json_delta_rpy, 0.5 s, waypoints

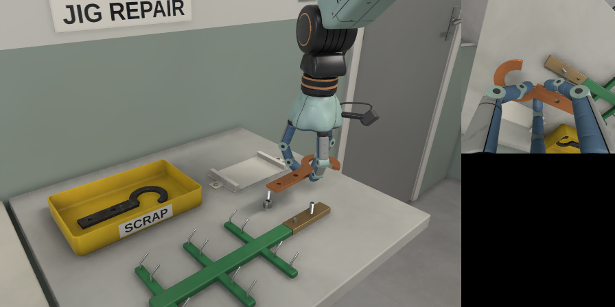R 466 -130 891, 1 0 -100, -14 99 0, 24, tips 0 -18 145, 19 9 146, -18 10 146. Base. Camera 26 314 1225, 76 -47 -45, -52 -85 0

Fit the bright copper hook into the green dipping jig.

{"arm": {"position": {"x": -43.6, "y": -5.4, "z": -8.0}, "rotation": {"roll": 0.0, "pitch": 0.4, "yaw": 0.0}, "grip": 0.06, "thumb": {"thumb_x": 0.0, "thumb_y": 5.9, "thumb_z": -2.4}, "index": {"index_x": -13.2, "index_y": -6.0, "index_z": -6.2}, "middle": {"middle_x": 12.8, "middle_y": -4.5, "middle_z": -6.0}}, "base": {"forward": -0.4, "left": 0.2, "turn_left": 0.0}}
